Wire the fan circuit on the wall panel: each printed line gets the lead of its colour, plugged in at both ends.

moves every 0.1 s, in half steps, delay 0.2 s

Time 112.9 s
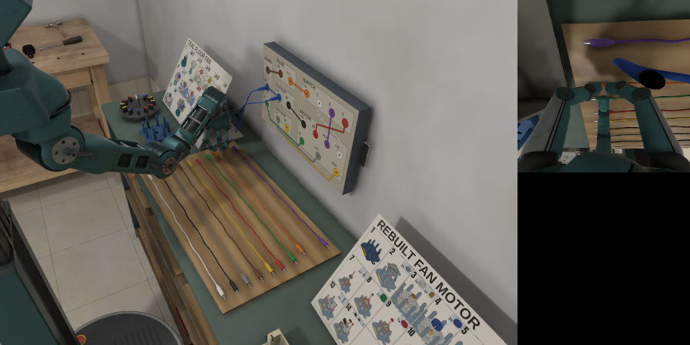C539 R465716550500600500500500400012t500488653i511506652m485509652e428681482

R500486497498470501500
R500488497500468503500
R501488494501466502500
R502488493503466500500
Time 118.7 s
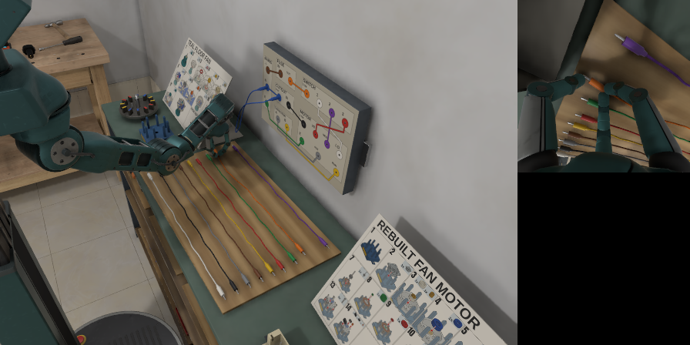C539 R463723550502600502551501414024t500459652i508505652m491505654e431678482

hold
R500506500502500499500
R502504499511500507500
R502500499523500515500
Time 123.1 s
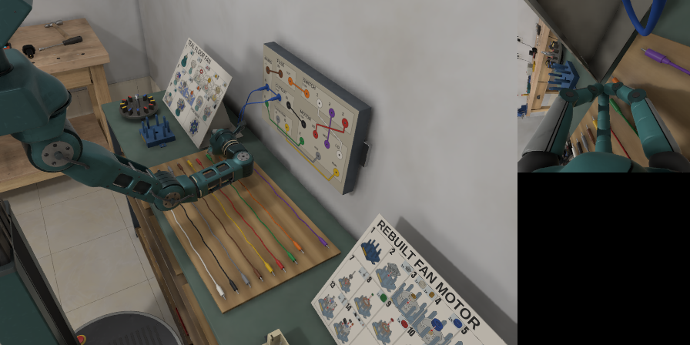C539 R461714549460555573528583452000t500491653i507504653m494503653e435691461

R500486500t500494499i504502499m495503499
R500488500496500498500t500488500i510506500m488507499
R501494502492500496500t500488500i511506500m487507500
R501496502485500491500
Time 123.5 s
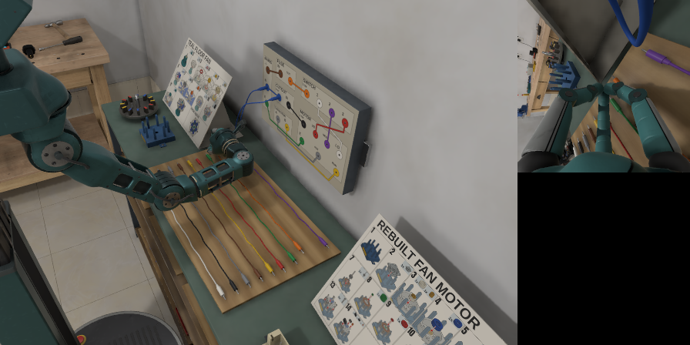C539 R461713549460555573528583452002t500490652i508505652m494504653e435691460

R501496502481500487500t500498500i504502500m496502500
R501498502476500483500
R503498503471500483500
R501496504469500481500
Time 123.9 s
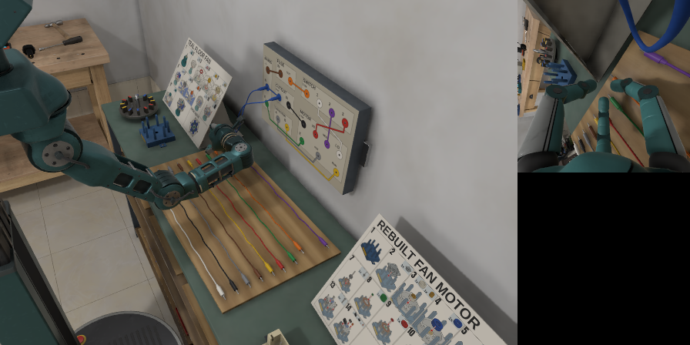C539 R461712549464564567533576445026t500478652i518511652m482511653e434691462

R501496504468500480500
R501498502468500480500
R503496503468500480500
R501498504468500480500
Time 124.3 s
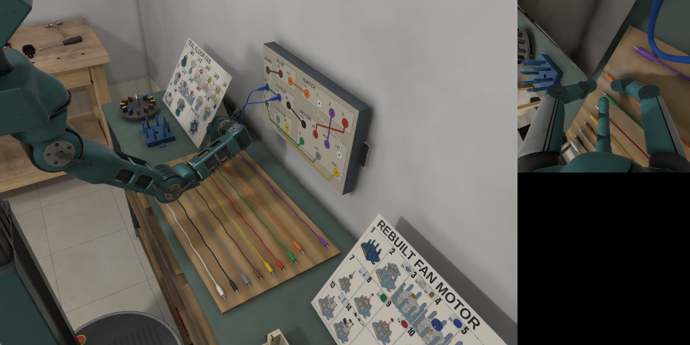C539 R462712550473582551542557430026t500479653i519511652m482510652e435688466

R501498504469500481500
R501500504469500481500
R501498504468500480500
R500498503472500481500
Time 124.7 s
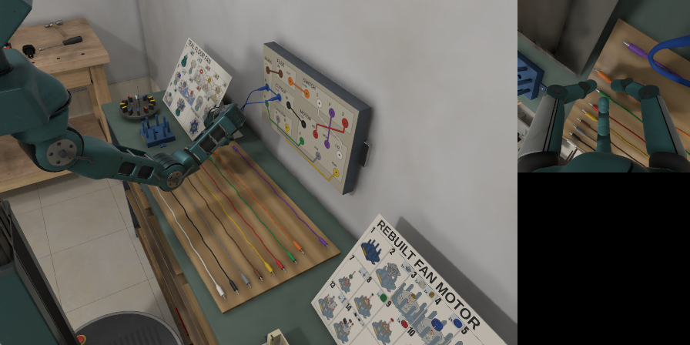C539 R462712550485594530548534419026t500479653i519511652m482510652e434683473

R500498503476500483500
R500500503480500488500
R501498502485500491500
hold
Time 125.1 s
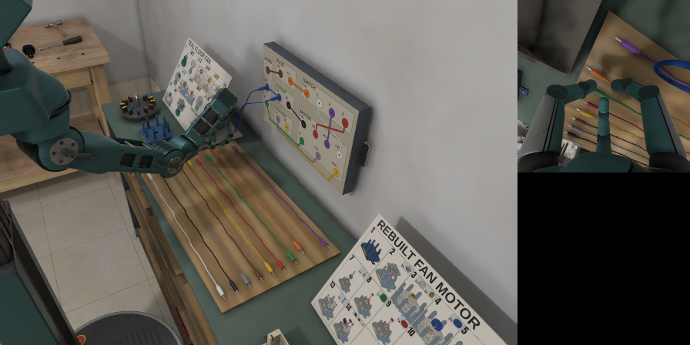C539 R463712550498599510551510414026t500479653i519511652m482510652e433678481

R500500500497500497500
hold
hold
hold
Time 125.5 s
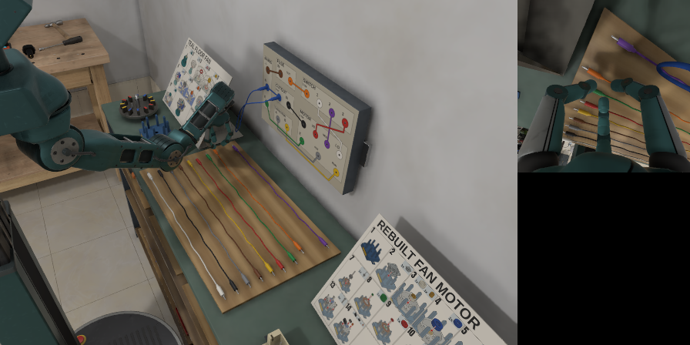C539 R463712550502600503551501414026t500479653i519511652m482510652e432675484

Rt500511500i494496500m506497500
hold
hold
hold
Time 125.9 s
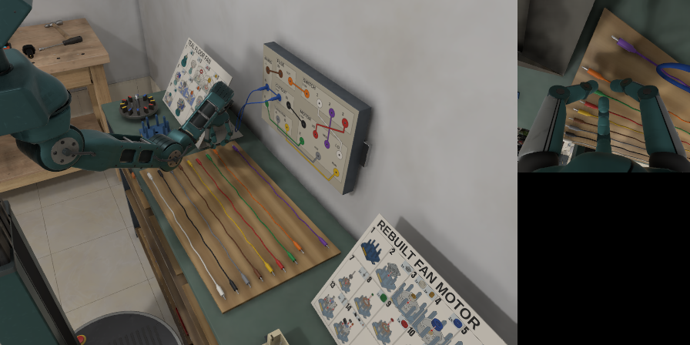C539 R463712550502600503551501414019t500484653i516509652m484509653e432675484

hold
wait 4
R500502503504500505500
R498506504508502507500
R497512505512502508500
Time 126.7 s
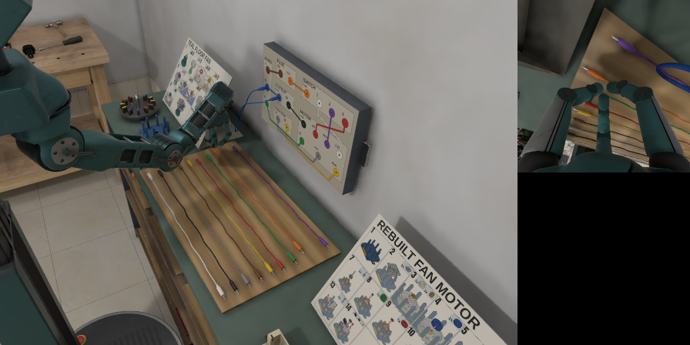C539 R463712550502600503551502414009t500490653i512507652m488507652e432675484

R496516508516502510500
R496518508520502515500
R495520509521504516500
R495518509520504515500
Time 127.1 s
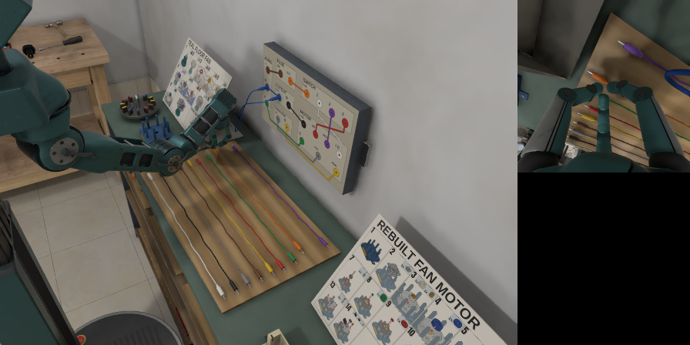C539 R462715552495599513549513414009t500490653i512507652m488507652e433678481

R496518508519504513500
R498514507516502510500
R498512504511502507500
R500512503
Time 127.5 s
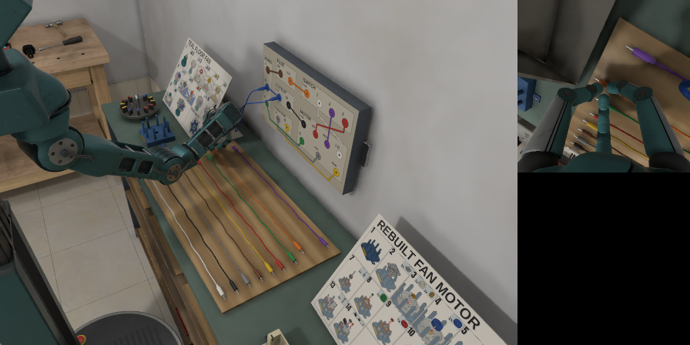C539 R461718554486595527545530416009t500490653i512507652m488507652e433682477

R498518501501500502500
R498518501
R500514500
hold
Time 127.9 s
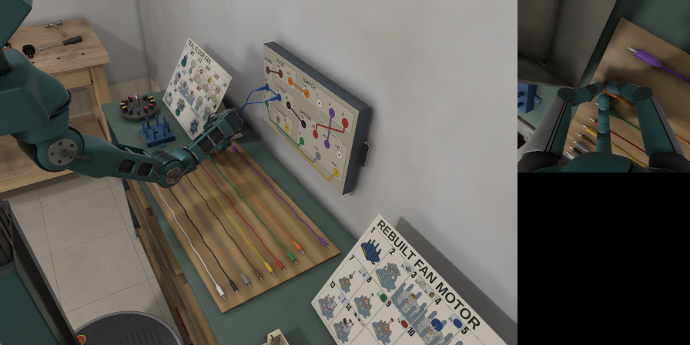C539 R461722555484594530543534417009t500490653i512507652m488507652e433683475

hold
hold
R505506491500498500500
R511504481500496500500m501500501
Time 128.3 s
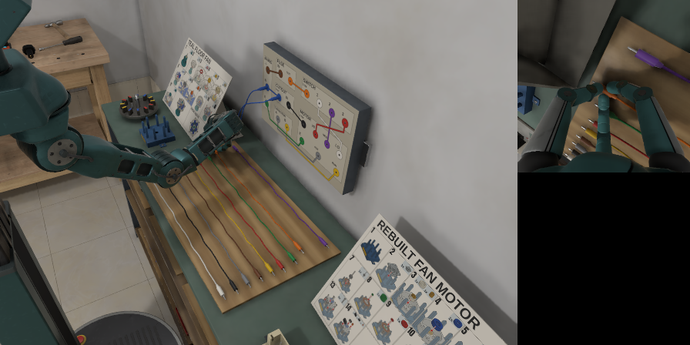C539 R461722555484594531543535417009t500490652i512507652m488507652e433683475

R517504471497494500500
R521504465497494500500t500503499
R520506468498494501500t500505498
R515506475t500507497m501499499
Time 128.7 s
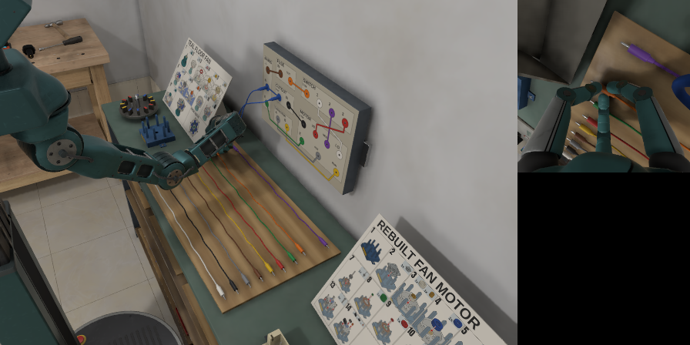C539 R463722551483594530546535418011t500488653i512507652m488507653e434684473

R510504484499498498500t500509496
R504502492499498498500t500508496m501500498
R500494497m500500497
R502484499497500500500
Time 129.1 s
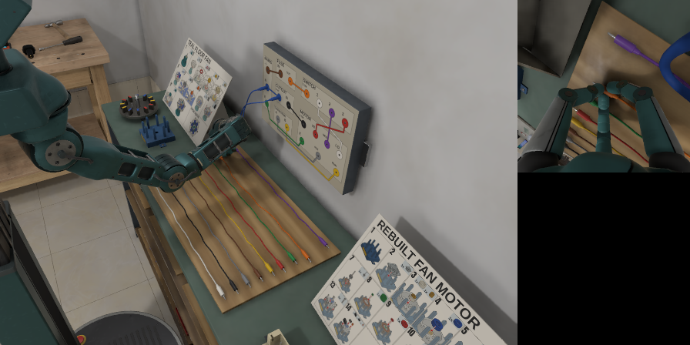C539 R465722547482594530548535420007t500492651i512507652m488507653e436684471

R502480499492500496500t500493503m499500501
R502484499485500491500t500493503
R500488497480500488500
R502486496476500483500
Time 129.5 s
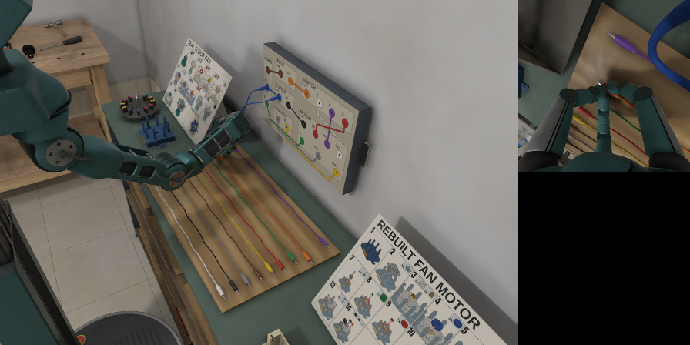C539 R466719546484595526549531418007t500493651i512507652m488507651e436683472

R502486496476500483500
R502488496477500485500
R502492496481500489500
R502494496487500493500
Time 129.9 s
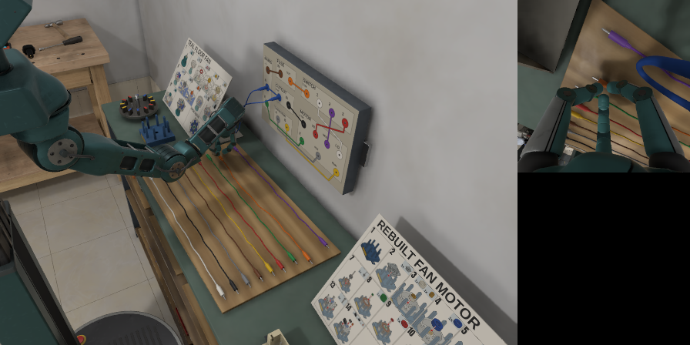C539 R466717545494599510551512415010t500490652i512507652m488507652e435680477

R502496499493500495500
hold
hold
hold
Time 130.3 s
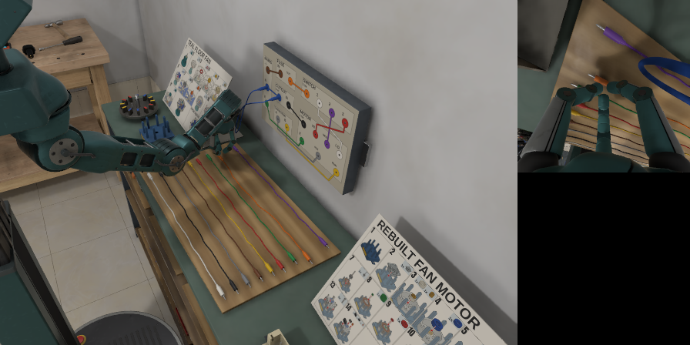C539 R467716544499600502551502414010t500490652i512507652m488507652e435677480

hold
Rt500489500i501501500m499501500
Rt500487499
Rt500486499
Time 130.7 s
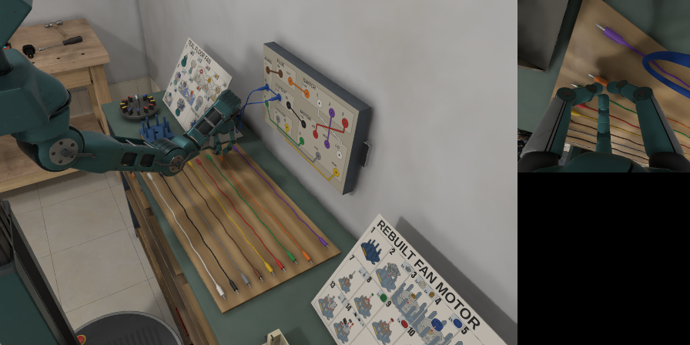C539 R467716544499600502551502414010t500489652i512507652m488507652e435677480

Rt500483500
Rt500482501
hold
hold
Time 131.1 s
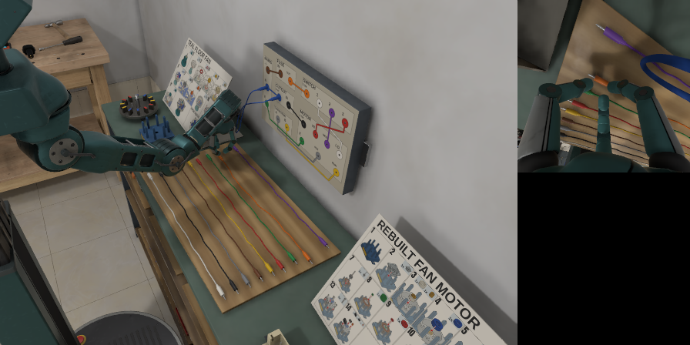C539 R467716544499600502551502414025t500469652i513508652m487508652e435677480

hold
hold
R500506497
R501514494500498500500
R502520493
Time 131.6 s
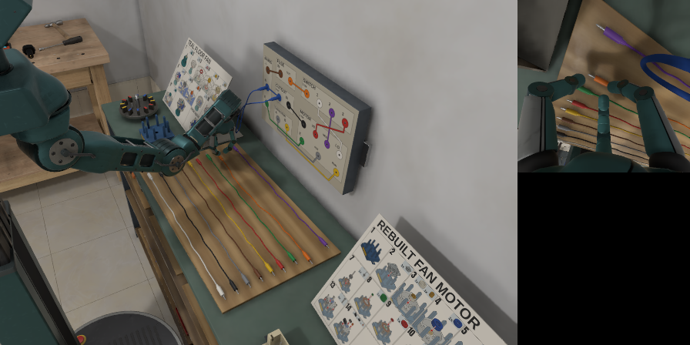C539 R467716544499600502551502414031t500459653i513508652m487508652e435677480

R502520493
R502520496
R500518500
R500516500
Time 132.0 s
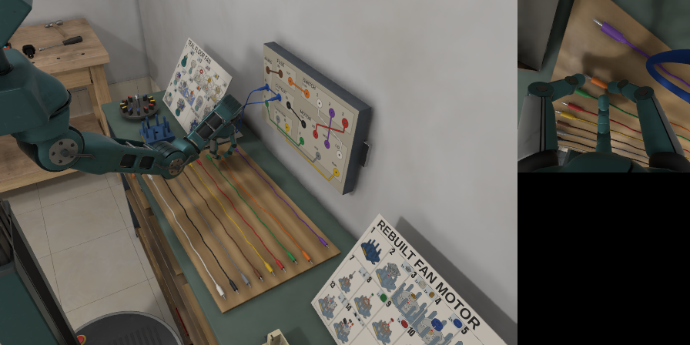C539 R467720543499600502552502415031t500459653i513508652m487508652e434678479

R500514500
R500508500
hold
Rt500501499
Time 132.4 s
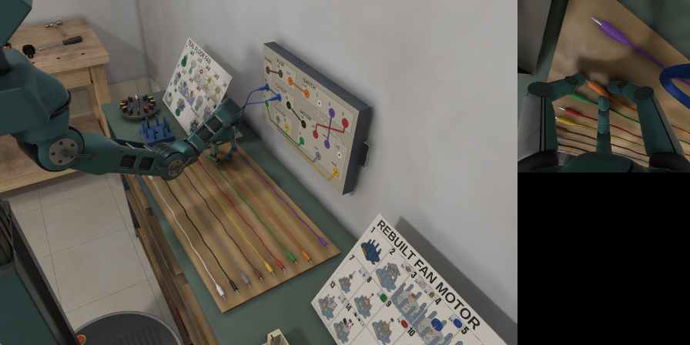C539 R467723543499600502552502415031t500459653i513508652m487508652e434679478

Rt500502499
Rm499501500
Rt500501500
Rt500499501m498501501
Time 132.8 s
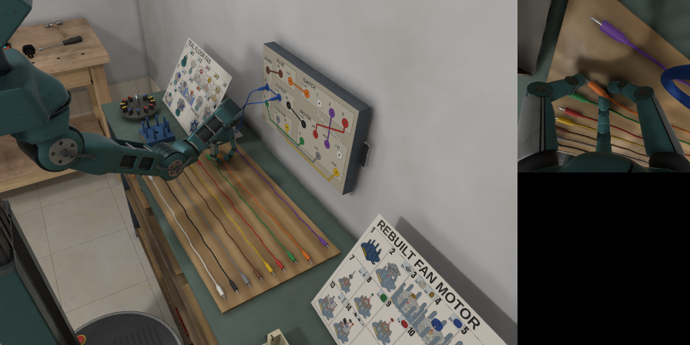C539 R467723543499600502552502415031t500460652i513508652m487508652e434679478

Rm499500500
Rt500498501i501501501m500500501
Ri501500501
Ri494497501m506497501
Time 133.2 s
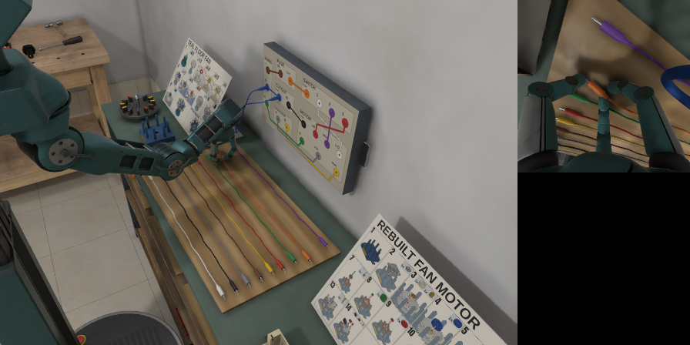C539 R467723543499600502552502415031t500460652i513508652m486508652e434679478

Ri492495500m508495500
Ri492495500m508495500
Rt500501500i490494498m510494498
Ri491495496m510494496
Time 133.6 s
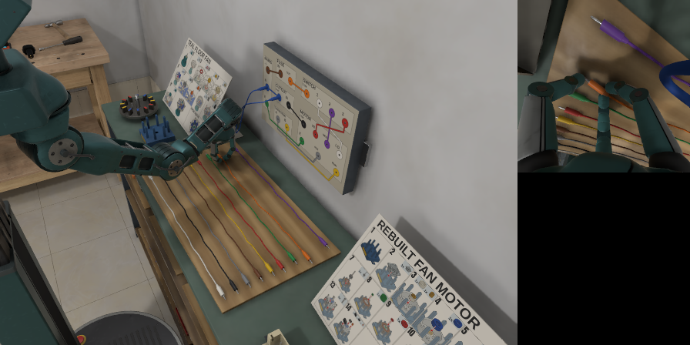C539 R467723543499600502552502415026t500459653i510506654m490506654e434679478

Ri491495494m510494494
Ri497498496m506497495
Ri501500498m502499497
Ri502501498m499500497
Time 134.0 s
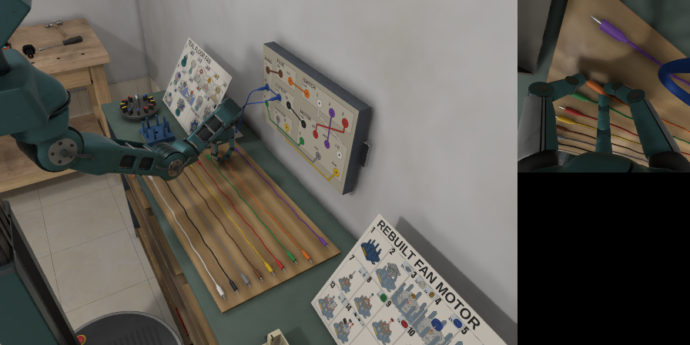C539 R467723542499600502552502415023t500459653i508505654m492505654e434679478

Rt500500499i503502498
Rt500501499i502501499m496502499
Rt500501499i500500501m498501501
Rt500501499m500500501
